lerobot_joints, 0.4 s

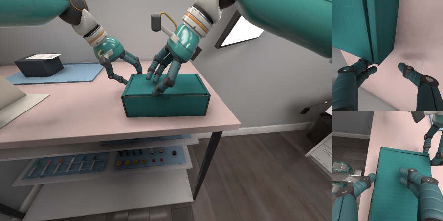R joints 61 24 -36 80 74 -82 36, 507 30 896, -2 57 -82, 98 19 11, 50, tips 0 -35 145, 12 33 147, -12 33 146. L joints 69 37 -51 58 82 -63 -60, 645 130 852, 26 -41 -87, -2 90 -43, 46, tips 0 32 145, 12 -31 147, -12 -31 146. Torso joints 481. Base. Head 0 38. Camera 194 0 1048, 79 0 -62, 0 -100 0
{"right_j1.pos": 60.7, "right_j2.pos": 24.1, "right_j3.pos": -35.8, "right_j4.pos": 80.1, "right_j5.pos": 74.2, "right_j6.pos": -81.5, "right_j7.pos": 36.1, "right_grip.pos": 40, "right_thumb_x.pos": 0.0, "right_thumb_y.pos": -34.7, "right_thumb_z.pos": 145.4, "right_index_x.pos": 11.5, "right_index_y.pos": 32.8, "right_index_z.pos": 146.8, "right_middle_x.pos": -11.5, "right_middle_y.pos": 33.0, "right_middle_z.pos": 146.3, "left_j1.pos": 69.0, "left_j2.pos": 36.7, "left_j3.pos": -50.9, "left_j4.pos": 57.6, "left_j5.pos": 81.8, "left_j6.pos": -62.9, "left_j7.pos": -59.9, "left_grip.pos": 36, "left_thumb_x.pos": 0.0, "left_thumb_y.pos": 31.9, "left_thumb_z.pos": 145.3, "left_index_x.pos": 11.5, "left_index_y.pos": -31.1, "left_index_z.pos": 146.5, "left_middle_x.pos": -11.5, "left_middle_y.pos": -31.0, "left_middle_z.pos": 146.4, "t1.pos": 481.0, "forward.pos": 0.0, "left.pos": 0.0, "turn_left.pos": 0.0, "pan.pos": 0.0, "tilt.pos": 38.0}

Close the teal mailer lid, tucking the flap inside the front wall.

{"right_j1.pos": 63.8, "right_j2.pos": 21.5, "right_j3.pos": -35.1, "right_j4.pos": 69.9, "right_j5.pos": 79.5, "right_j6.pos": -85.9, "right_j7.pos": 34.1, "right_grip.pos": 40, "right_thumb_x.pos": 0.0, "right_thumb_y.pos": -34.0, "right_thumb_z.pos": 145.3, "right_index_x.pos": 11.5, "right_index_y.pos": 33.3, "right_index_z.pos": 146.9, "right_middle_x.pos": -11.5, "right_middle_y.pos": 33.8, "right_middle_z.pos": 147.4, "left_j1.pos": 69.1, "left_j2.pos": 36.7, "left_j3.pos": -50.8, "left_j4.pos": 57.6, "left_j5.pos": 81.8, "left_j6.pos": -62.9, "left_j7.pos": -60.0, "left_grip.pos": 36, "left_thumb_x.pos": 0.0, "left_thumb_y.pos": 31.3, "left_thumb_z.pos": 145.0, "left_index_x.pos": 11.5, "left_index_y.pos": -30.6, "left_index_z.pos": 146.5, "left_middle_x.pos": -11.5, "left_middle_y.pos": -31.1, "left_middle_z.pos": 146.3, "t1.pos": 480.7, "forward.pos": 0.0, "left.pos": 0.1, "turn_left.pos": 0.0, "pan.pos": 0.1, "tilt.pos": 38.0}
